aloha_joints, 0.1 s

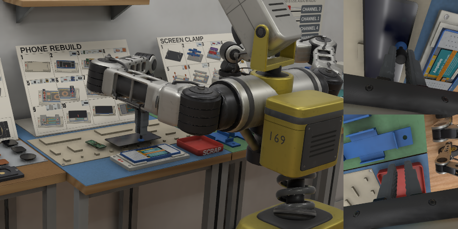R joints 106 55 -101 120 -81 88 -24, 376 -207 89, 0 0 -100, -100 5 0, 14. L joints 94 13 -96 75 95 -86 -32, 502 30 52, 0 0 -100, -100 5 0, 16. Torso joints 348. Base. Camera -825 1048 602, 73 -62 -28, -64 -77 6
[1.641, 0.233, -1.673, 1.300, 1.657, -1.502, -0.561, 0.15, 1.855, 0.963, -1.763, 2.087, -1.408, 1.528, -0.420, 0.13, 0.348, 0.000, 0.000, 0.000]

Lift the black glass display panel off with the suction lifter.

[1.626, 0.227, -1.678, 1.290, 1.651, -1.501, -0.597, 0.00, 1.855, 0.964, -1.763, 2.087, -1.408, 1.528, -0.420, 0.13, 0.348, 0.000, 0.000, 0.000]
